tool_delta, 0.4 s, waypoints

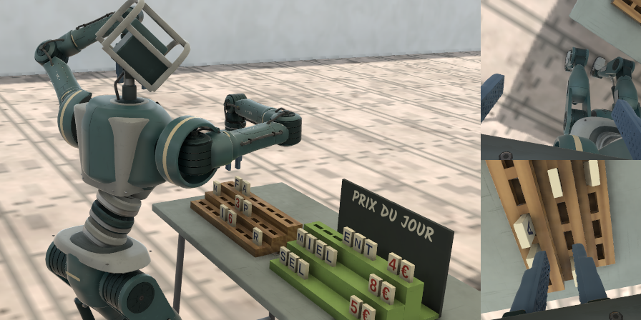R 5 667 2014, -1 100 0, -86 -1 -51, 25. L -327 412 2051, 0 100 1, 75 1 -66, 110. Base. Camera 846, 1 31 95, 100 -4 0

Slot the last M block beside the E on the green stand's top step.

R422507546501499500500 L500500500500500500500 B500500500
